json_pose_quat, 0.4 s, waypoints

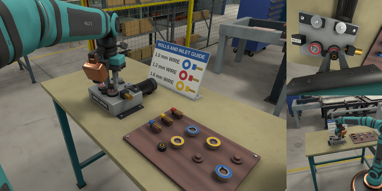R 429 397 90, 0 0 -100, 57 -82 1, 25. Camera 174 -250 443, 45 74 -51, 85 -53 -2
{"arm": {"position": [0.429, 0.397, 0.090], "rotation": [0.003, 0.954, 0.300, 0.001], "gripper": 0.025}}

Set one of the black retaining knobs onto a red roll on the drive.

{"arm": {"position": [0.429, 0.397, 0.084], "rotation": [0.003, 0.999, 0.050, -0.001], "gripper": 0.000}}
